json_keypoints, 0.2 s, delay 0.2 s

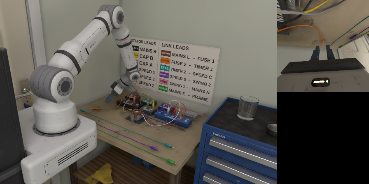R 535 178 72, -34 56 -76, -87 -48 3, 23. Base. Camera -376 -642 602, 78 52 -36, 56 -82 3
{"arm": {"points": [575.7, 110.7, 162.9, 553.9, 188.1, 71.2, 516.4, 167.3, 72.7]}, "base": [0.0, 0.0, 0.000]}

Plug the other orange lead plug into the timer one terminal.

{"arm": {"points": [578.7, 98.2, 130.8, 548.9, 192.4, 59.5, 511.5, 171.2, 60.0]}, "base": [0.1, 0.0, 0.000]}
